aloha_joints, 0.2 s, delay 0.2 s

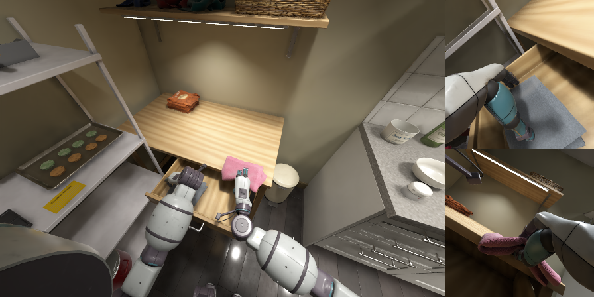R joints 26 30 -65 111 -72 -64 94, 567 8 844, 82 3 -57, 57 2 82, 8, tips 23 47 151, 29 75 155, 6 75 154. L joints 8 9 -7 115 -29 -101 76, 488 320 744, 0 1 -100, -26 -97 0, 119, tips 22 15 150, 30 -129 153, 5 -130 155. Torso joints 531. Base. Head 12 48. Camera 152 16 1506, 66 14 -74, 21 -98 0
[0.139, 0.164, -0.116, 2.015, -0.508, -1.761, 1.321, 1.00, 0.022, 0.015, 0.150, 0.030, -0.129, 0.153, 0.005, -0.130, 0.155, 0.454, 0.518, -1.142, 1.938, -1.248, -1.124, 1.632, 0.06, 0.023, 0.047, 0.151, 0.029, 0.075, 0.155, 0.006, 0.075, 0.154, 0.531, 0.000, 0.000, 0.000, 0.209, 0.837]

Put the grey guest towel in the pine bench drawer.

[0.144, 0.164, -0.115, 2.035, -0.511, -1.781, 1.307, 0.96, 0.022, 0.006, 0.153, 0.031, -0.129, 0.154, 0.006, -0.130, 0.154, 0.453, 0.518, -1.142, 1.938, -1.250, -1.124, 1.633, 0.00, 0.025, 0.068, 0.143, 0.029, 0.056, 0.148, 0.006, 0.066, 0.150, 0.531, 0.000, 0.000, 0.000, 0.208, 0.837]
